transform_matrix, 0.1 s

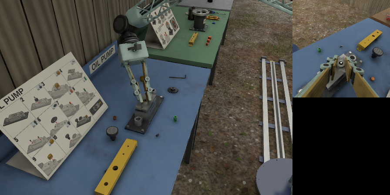R 878 285 96, -48 56 -68, 76 65 0, 24. Camera 581 1038 700, 28 -75 -60, -94 -35 -1
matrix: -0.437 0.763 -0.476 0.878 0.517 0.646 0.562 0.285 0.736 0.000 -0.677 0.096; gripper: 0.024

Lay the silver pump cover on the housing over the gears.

matrix: -0.437 0.763 -0.475 0.878 0.517 0.646 0.562 0.285 0.736 0.000 -0.677 0.091; gripper: 0.013
